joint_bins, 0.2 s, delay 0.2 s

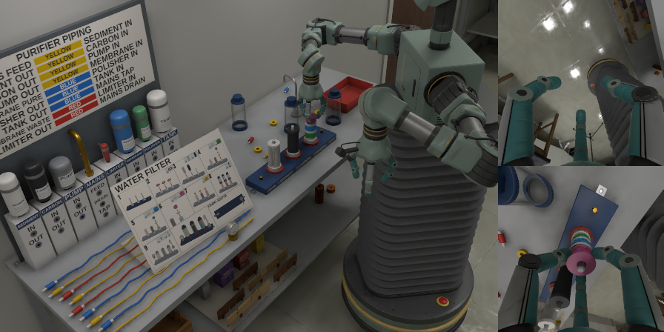R joints 82 45 -83 126 -133 116 94, 398 -185 947, 0 -1 -100, -62 79 0, 37, tips 0 -26 146, 23 13 146, -23 13 146. L joints 131 79 -105 115 -126 140 -66, 346 434 1121, 1 0 -100, 64 -77 1, 69, tips 0 43 147, 37 -21 147, -37 -21 147. Torso joints 377. Base. Camera 694 1498 2017, -2 -80 -60, -100 8 -6

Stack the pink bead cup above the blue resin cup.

128 128 128 128 128 128 128 76 128 121 130 135 133 130 120 132 130 128 128 128 128 128 128 128 125 128 128 128 128 128 128 128 128 128 128 128 128 128
